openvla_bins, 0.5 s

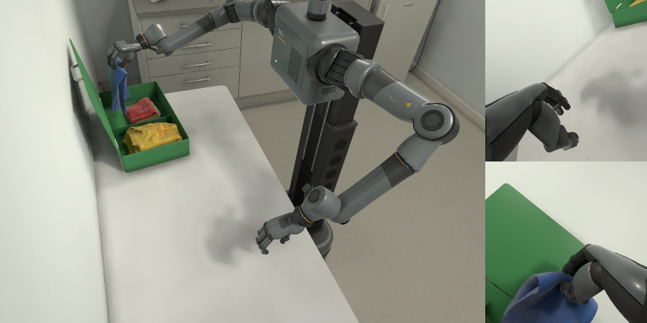R -528 -397 1548, -54 77 34, -67 -15 -73, 6, tips 14 38 122, 25 60 124, 6 62 124, -14 58 121. L 95 245 1141, -10 71 69, 97 -8 23, 46, tips 16 -16 123, 26 -78 125, 6 -78 124, -15 -78 121. Base. Camera 1106, 5 -71 -70

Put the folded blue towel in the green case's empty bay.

115 145 133 128 120 120 0 128 128 128 128 128 128 128 128 128 128 128 128 128 128 128 128 128 128 123 128 128 128 128 128 128 128 128 128 128 128 128 128 128 128
